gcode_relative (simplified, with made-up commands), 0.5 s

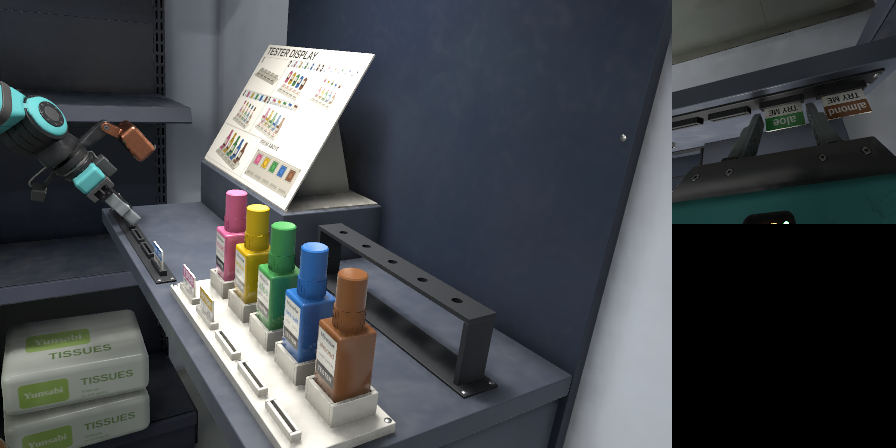R 427 337 833, 62 26 -74, -39 92 0, 60. Camera 650 -708 1165, 17 94 -31, 99 -15 9

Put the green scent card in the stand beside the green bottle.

G91 G1 X-0.3 Y-0.3 Z6.8 A0.0 B0.1 C0.0 S38.9
